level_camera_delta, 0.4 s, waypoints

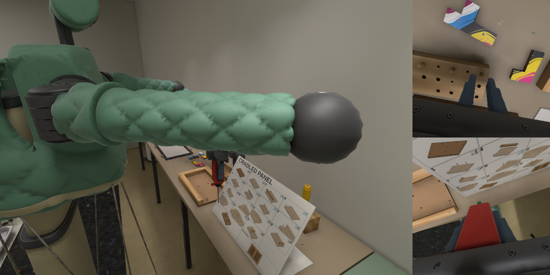R 34 467 794, -1 100 0, 33 0 -94, 42. L 161 643 1159, 0 100 0, 45 0 -89, 20. Base. Camera 1515, -1 36 93, 100 3 0

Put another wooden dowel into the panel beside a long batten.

R500499500500500500490 L500526499 B500500500
